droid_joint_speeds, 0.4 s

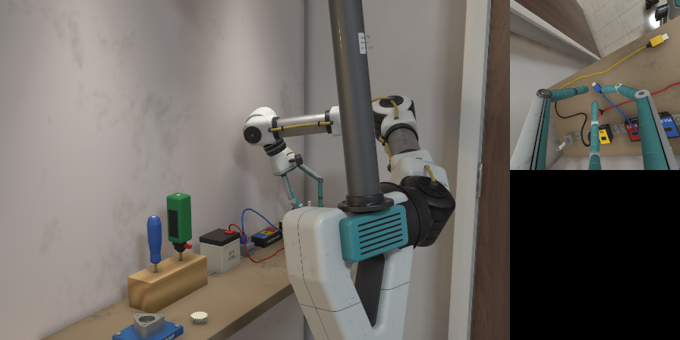R joints 127 46 -121 87 101 -109 -18, 595 -454 84, -30 -37 -88, 55 69 -48, 30, tips 0 -21 200, 19 11 199, -19 11 200. Torso joints 228. Base. Camera -611 755 590, 75 -62 -22, -64 -77 -2

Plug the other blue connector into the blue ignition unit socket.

[-0.07, 0.00, -0.01, -0.01, -0.06, 0.02, -0.07, 0.83, 0.000, 0.000, 0.000, 0.000, 0.000, 0.000, 0.000, 0.000, 0.000, 0.000, 0.000, 0.000, 0.000]
